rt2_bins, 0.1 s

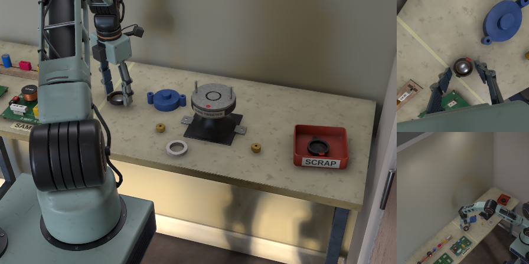R 602 209 30, 1 0 -100, -44 -90 -1, 69. Base. Camera -527 -402 944, 72 24 -64, 30 -95 -2

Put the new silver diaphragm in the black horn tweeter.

0 128 128 128 128 128 128 166 128 128 128
